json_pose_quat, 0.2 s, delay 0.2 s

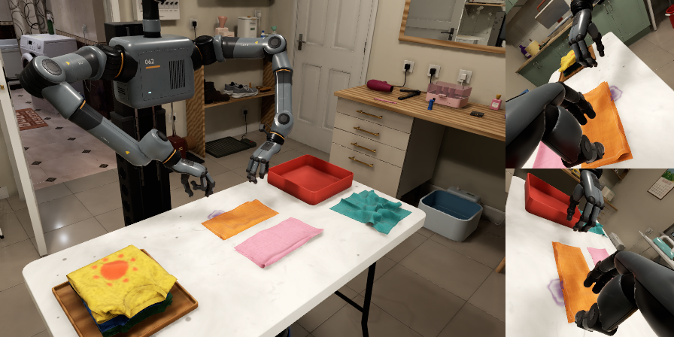R 482 -125 110, 9 10 -99, 68 72 14, 38, tips 17 20 123, 26 74 125, 6 75 125, -13 41 67. L 535 99 112, 1 -11 -99, -16 98 -11, 39, tips 16 -19 123, 26 -75 125, 6 -75 124, -13 -41 66. Base. Camera 1385 -797 735, -63 65 -43, 70 71 4
{"right": {"position": [0.482, -0.125, 0.110], "rotation": [0.023, 0.370, 0.927, 0.064], "gripper": 0.038, "thumb": [0.017, 0.020, 0.123], "index": [0.026, 0.074, 0.125], "middle": [0.006, 0.075, 0.125], "ring": [-0.013, 0.041, 0.067]}, "left": {"position": [0.535, 0.099, 0.112], "rotation": [0.002, 0.083, -0.995, 0.056], "gripper": 0.039, "thumb": [0.016, -0.019, 0.123], "index": [0.026, -0.075, 0.125], "middle": [0.006, -0.075, 0.124], "ring": [-0.013, -0.041, 0.066]}, "base": [0.000, 0.000, 0.000]}

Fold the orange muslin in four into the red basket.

{"right": {"position": [0.493, -0.101, 0.109], "rotation": [0.031, 0.253, 0.966, 0.049], "gripper": 0.046, "thumb": [0.016, 0.016, 0.123], "index": [0.026, 0.077, 0.125], "middle": [0.006, 0.077, 0.125]}, "left": {"position": [0.563, 0.069, 0.113], "rotation": [0.008, 0.049, -0.998, 0.041], "gripper": 0.046, "thumb": [0.016, -0.015, 0.123], "index": [0.026, -0.078, 0.125], "middle": [0.006, -0.079, 0.124], "ring": [-0.014, -0.040, 0.066]}}
